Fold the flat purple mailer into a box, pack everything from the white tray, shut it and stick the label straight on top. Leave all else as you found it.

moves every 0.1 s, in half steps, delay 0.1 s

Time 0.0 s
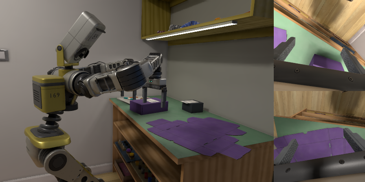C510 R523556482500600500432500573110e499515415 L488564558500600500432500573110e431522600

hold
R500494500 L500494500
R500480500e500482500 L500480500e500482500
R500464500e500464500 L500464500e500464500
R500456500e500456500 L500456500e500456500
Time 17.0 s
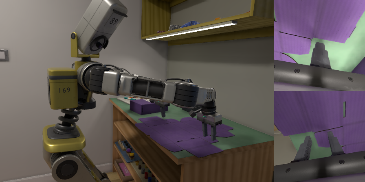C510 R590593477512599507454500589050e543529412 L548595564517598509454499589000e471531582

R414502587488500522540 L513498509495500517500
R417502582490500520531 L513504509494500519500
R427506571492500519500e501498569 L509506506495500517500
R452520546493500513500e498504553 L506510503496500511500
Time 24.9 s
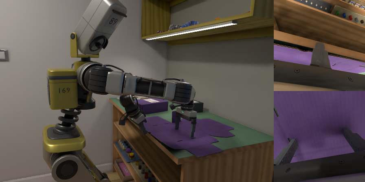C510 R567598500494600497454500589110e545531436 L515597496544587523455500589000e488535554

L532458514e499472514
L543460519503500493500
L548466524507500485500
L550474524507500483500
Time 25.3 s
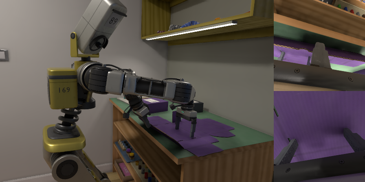C510 R567598500494600497455500589110e545531436 L521589499547585524455500589000e488530556

L550482526509498483500
L550494526510498482500
L552502526510500480500e502490498
L548510526510500482500
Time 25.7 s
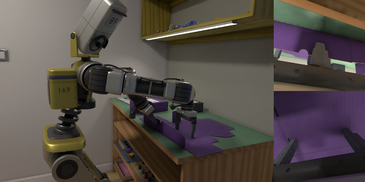C510 R567598500494600497455500589110e545531436 L531586504557577529454500589000e488527557

L544518523507500483500
L535522517504500489500
L524522513503500496500
L501506506500500502500
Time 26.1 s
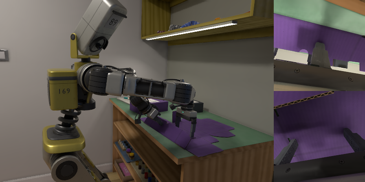C510 R567598500494600497455500589110e545532436 L539590508564569533454500589000e488528556

L473488503497500507500
L440482513493500515500
L415484528490500522500e473482554
L407498549479500524500e449488586
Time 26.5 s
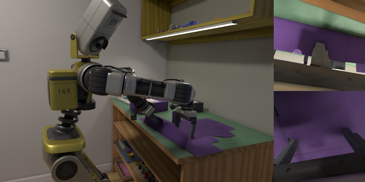C510 R567598500494600497455500589110e545532436 L530587510559575529455500589000e487527561

L410512564469502523500e419496613
L421524570468502520500
L438528567468502516500
L467532553480502510500
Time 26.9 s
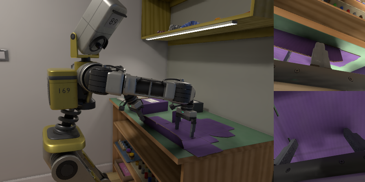C510 R567598500494600497454500589110e545532436 L511590523546588510455513589000e470526583

L499534536493500505500
L523524527
L532510523500500502500
L537502519e502488500
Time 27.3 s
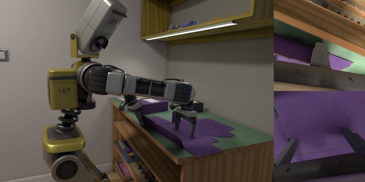C510 R567598500494600497454500589110e545531436 L511596531543590505455517588000e458529592

L539500518498500502500
L544500513497500504500
L549500508499500504500
L552502496497502507500
